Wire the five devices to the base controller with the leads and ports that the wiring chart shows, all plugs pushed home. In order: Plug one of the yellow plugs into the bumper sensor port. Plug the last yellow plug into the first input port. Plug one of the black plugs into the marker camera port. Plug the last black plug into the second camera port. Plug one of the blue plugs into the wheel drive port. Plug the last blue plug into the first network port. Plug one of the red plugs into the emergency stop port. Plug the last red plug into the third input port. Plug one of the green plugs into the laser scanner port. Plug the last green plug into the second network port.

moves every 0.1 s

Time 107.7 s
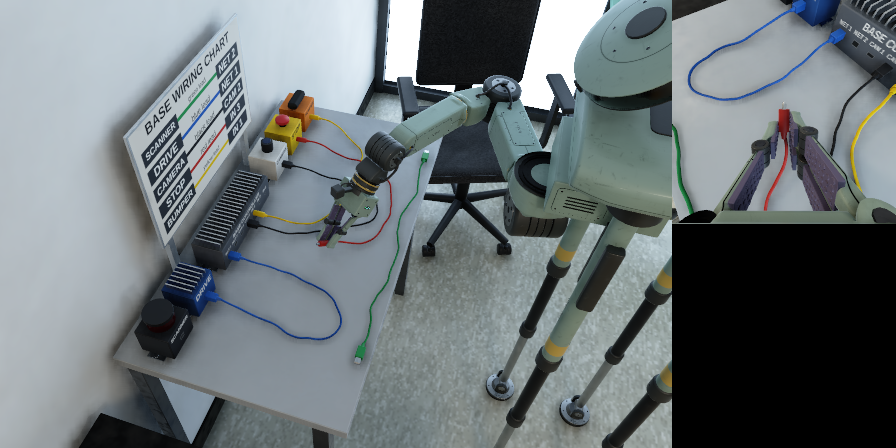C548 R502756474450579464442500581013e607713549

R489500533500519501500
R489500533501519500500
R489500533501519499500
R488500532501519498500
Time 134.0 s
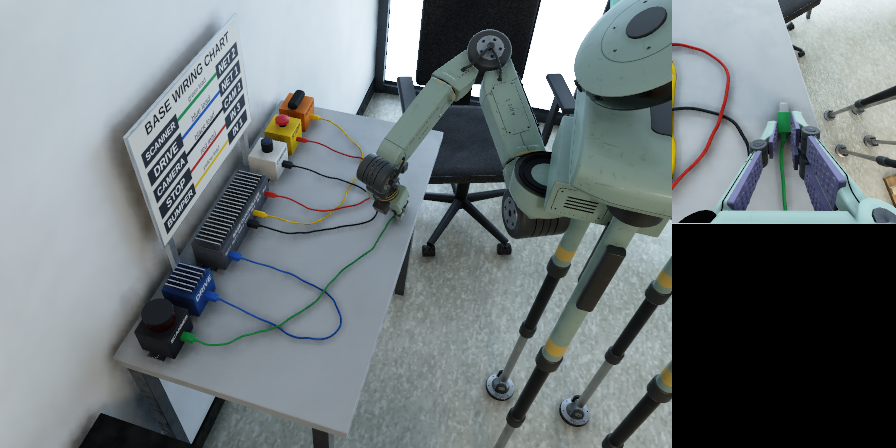C548 R544764506526588540584500445016e590675537

R494486497502496499500e496508503
R488485494503491498500e486505499
R481485491505486498500
R476486488506484497500
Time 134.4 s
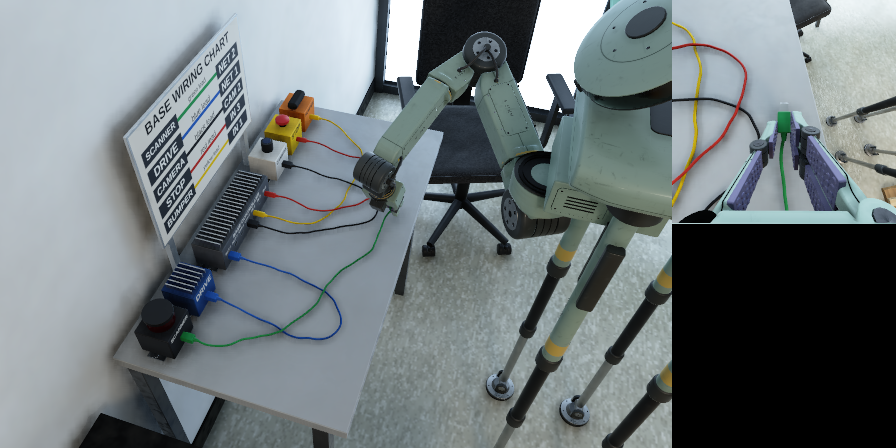C548 R541759504524586545588500452016e585676536

R473488486506482498500
R472491485505481498500
R472494484505481499500
R471496483505481499500
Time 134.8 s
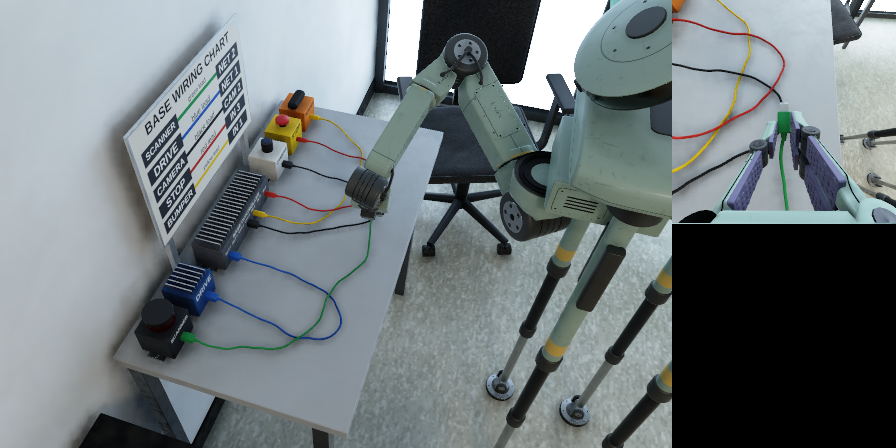C548 R528754497512581558598500480016e573673529

R471497483504481500500e475506489
R472498484503481500500e477518496
R471500483503481500500e478517496
R471500483502481501500e482508491
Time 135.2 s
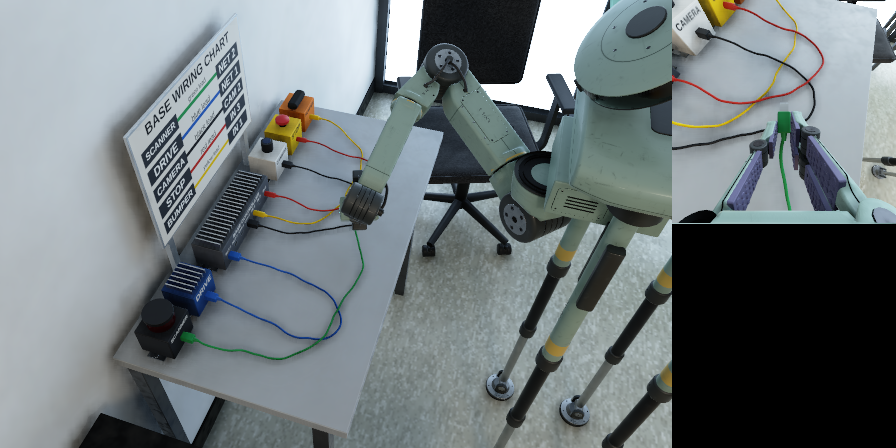C548 R516753491496577563600499506016e562678526

R472500482502480501500e487501491
R472500482501480501500
R472500482500480500500
R471500482499480500500
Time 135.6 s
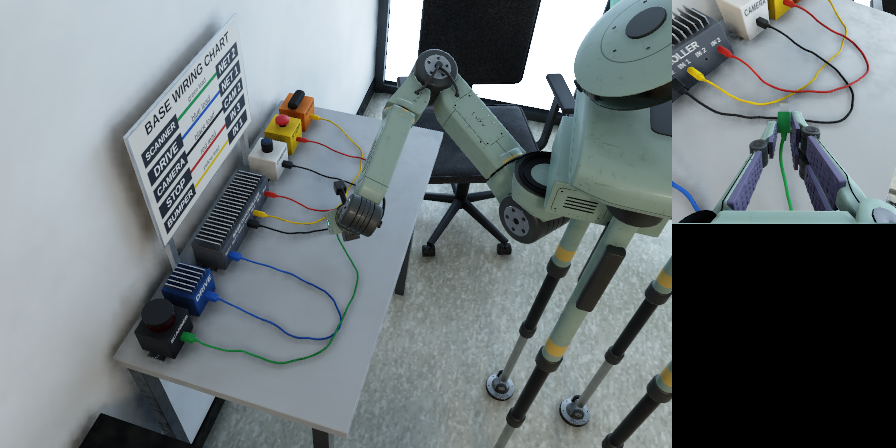C548 R504753483479576561594499534016e557679522

R471500482499480500500e494508500
R472500483499481500500e493519505
R471500483498480500500e495519506
R471500484498481499500e497512504
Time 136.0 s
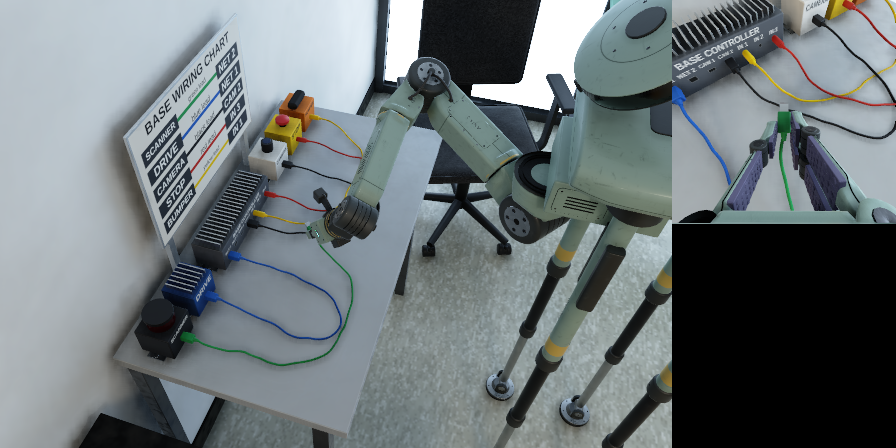C548 R492753476463577552581499558016e554684523

R471500485498481499500
R470501485498481499500
R468501488498480499500
R468501490498480498500
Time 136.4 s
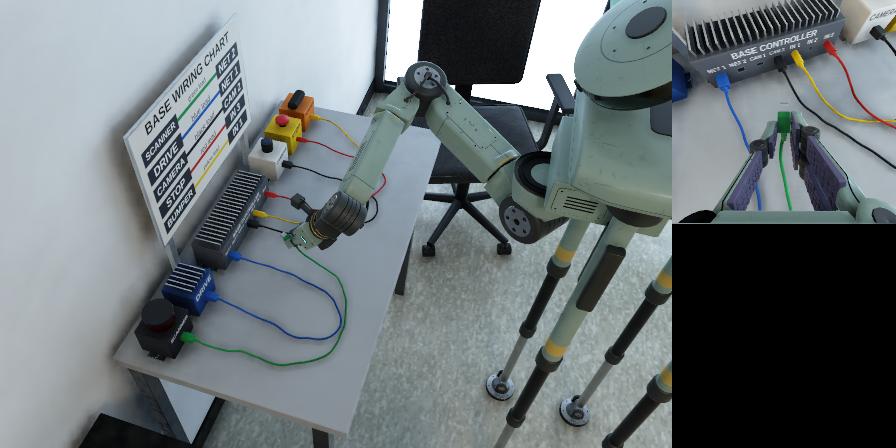C548 R480754470453579539563499578016e553687523

R471501495498480498500
R475501498498481498500
R480501501498483498500
R484501503498486498500
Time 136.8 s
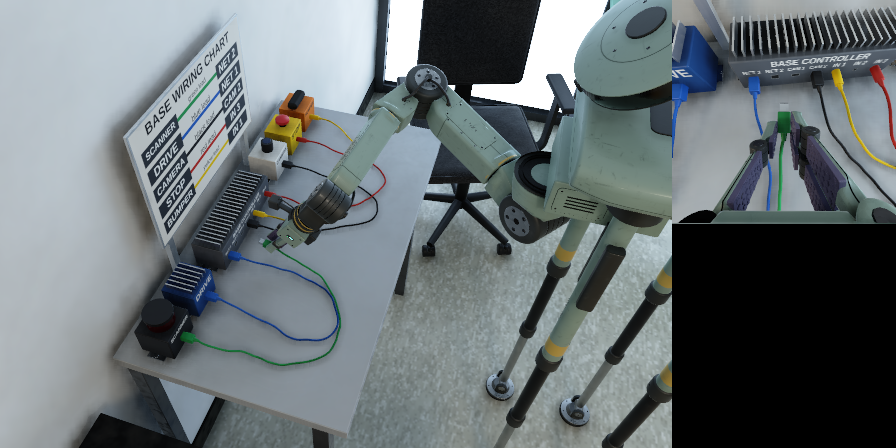C548 R469754469448582524540499592016e555690526

R489501503499491499500
R493501502500495500500
R496501501
hold
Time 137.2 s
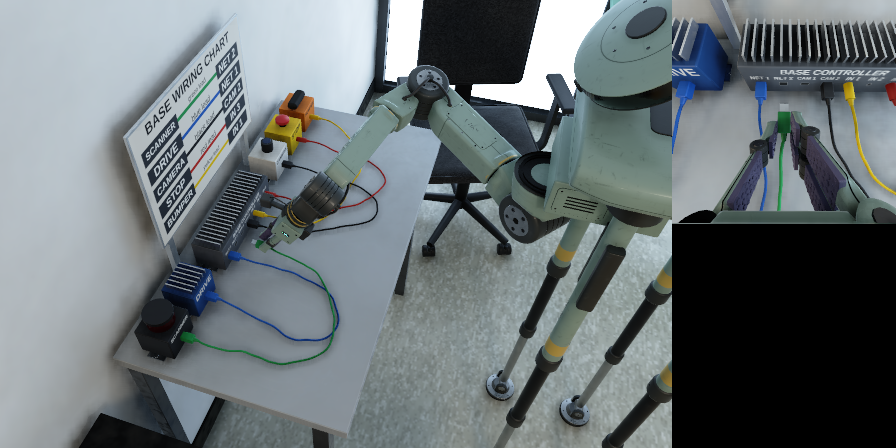C548 R466755469447583518531499595016e556692527

hold
hold
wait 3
R495502502499500498500
R489505503498500496500
